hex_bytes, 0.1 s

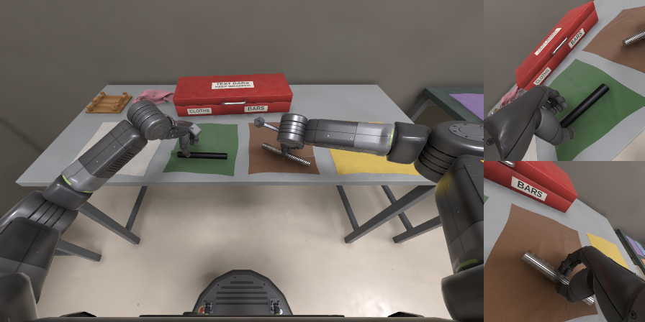R 166 505 460, -1 100 1, 48 0 88, 18, tips 15 29 124, 24 63 125, 7 62 125, -10 43 56, -22 42 51. L -179 459 439, 0 100 0, -21 0 -98, 40, tips 15 -19 124, 21 -74 125, 4 -75 125, -12 -75 122, -27 -76 109. Base. Head 0 49. Camera 1395, 0 77 64, 100 0 0

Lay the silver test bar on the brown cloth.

8177FB7FF8027F8728F70800800800800800800800800800800800800800800800800800800800800800939800800800800800800800800800800800800800800800800800800800800
